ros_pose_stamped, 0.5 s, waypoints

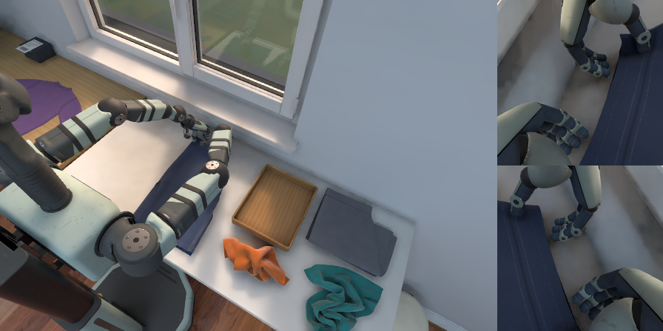R 664 -63 19, -10 -2 -100, 89 45 -9, 42, tips 13 12 104, 18 67 105, 3 67 105, -11 67 102. L 665 56 20, -9 2 -100, -88 47 9, 42, tips 13 -12 104, 18 -66 105, 3 -66 105, -11 -67 102. Base. Camera -33 -523 1028, 55 25 -80, 49 -87 7
right_pose: {position: {x: 0.6638, y: -0.0632, z: 0.0189}, orientation: {x: -0.521, y: -0.852, z: 0.032, w: 0.037}}
right_gripper: {position: 0.0421}
right_thumb: {thumb_x: 0.0128, thumb_y: 0.0121, thumb_z: 0.1045}
right_index: {index_x: 0.0177, index_y: 0.0665, index_z: 0.1054}
right_middle: {middle_x: 0.0031, middle_y: 0.0670, middle_z: 0.1053}
right_ring: {ring_x: -0.0106, ring_y: 0.0671, ring_z: 0.1021}
left_pose: {position: {x: 0.6651, y: 0.0556, z: 0.0201}, orientation: {x: 0.513, y: -0.857, z: -0.031, w: 0.033}}
left_gripper: {position: 0.0419}
left_thumb: {thumb_x: 0.0127, thumb_y: -0.0117, thumb_z: 0.1043}
left_index: {index_x: 0.0180, index_y: -0.0661, index_z: 0.1052}
left_middle: {middle_x: 0.0029, middle_y: -0.0663, middle_z: 0.1052}
left_ring: {ring_x: -0.0108, ring_y: -0.0668, ring_z: 0.1021}
base: {forward: 0.0000, left: 0.0000, turn_left: 0.000}

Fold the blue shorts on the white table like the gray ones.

right_pose: {position: {x: 0.6633, y: -0.0638, z: 0.0089}, orientation: {x: -0.521, y: -0.852, z: 0.032, w: 0.037}}
right_gripper: {position: 0.0420}
right_thumb: {thumb_x: 0.0130, thumb_y: 0.0119, thumb_z: 0.1045}
right_index: {index_x: 0.0177, index_y: 0.0667, index_z: 0.1046}
right_middle: {middle_x: 0.0031, middle_y: 0.0667, middle_z: 0.1053}
right_ring: {ring_x: -0.0106, ring_y: 0.0673, ring_z: 0.1020}
left_pose: {position: {x: 0.6651, y: 0.0557, z: 0.0102}, orientation: {x: 0.513, y: -0.857, z: -0.031, w: 0.033}}
left_gripper: {position: 0.0411}
left_thumb: {thumb_x: 0.0122, thumb_y: -0.0121, thumb_z: 0.1044}
left_index: {index_x: 0.0179, index_y: -0.0657, index_z: 0.1053}
left_middle: {middle_x: 0.0029, middle_y: -0.0658, middle_z: 0.1052}
left_ring: {ring_x: -0.0108, ring_y: -0.0670, ring_z: 0.1021}
